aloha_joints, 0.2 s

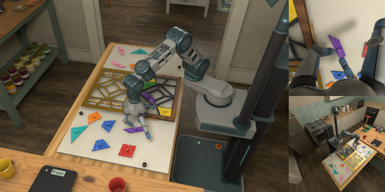R joints 24 -77 30 90 0 60 9, 467 273 920, -1 -1 -100, 71 70 -1, 26, tips 0 -22 157, 124 0 138, 0 23 157, -124 0 139. Torso joints 573. Base. Camera 242 1056 1894, 16 -70 -70, -98 -22 0
[0.414, -1.337, 0.518, 1.579, -0.006, 1.052, 0.153, 0.16, 0.000, -0.022, 0.157, 0.124, 0.000, 0.138, 0.000, 0.023, 0.157, -0.124, 0.000, 0.139, 0.573, 0.000, 0.000, 0.000]

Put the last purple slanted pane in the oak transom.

[0.405, -1.334, 0.530, 1.573, -0.006, 1.040, 0.133, 0.16, 0.000, -0.021, 0.157, 0.124, 0.000, 0.138, 0.000, 0.023, 0.157, -0.124, 0.000, 0.138, 0.573, 0.000, 0.000, 0.000]
